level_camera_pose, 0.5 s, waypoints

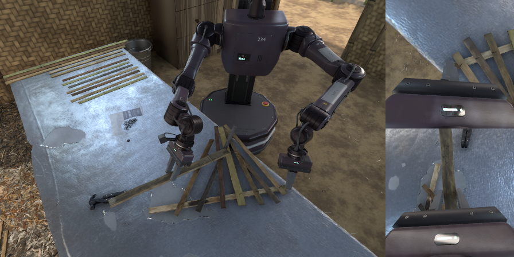R -83 739 492, -36 86 -37, -49 16 86, 33. L 371 803 480, -12 86 -49, -97 -1 22, 0. Camera 827, 0 71 70, 100 0 0
R479685373464586463451516586033 L593701370488586451403499522000

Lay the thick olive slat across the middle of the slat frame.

R512690362459583463478531593000 L593702370488586451403500522000
